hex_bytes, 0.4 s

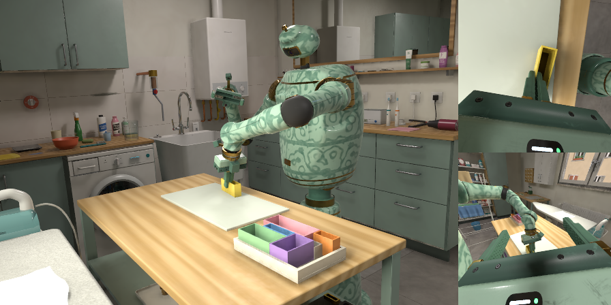R -10 75 1535, -2 7 -100, -95 -30 0, 110. L -23 379 1332, -14 94 31, 90 0 43, 2. Base. Camera 425, -1 19 98, 100 5 0

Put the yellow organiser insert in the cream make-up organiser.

8008008008008008000008417FC750800800800FFE800800800
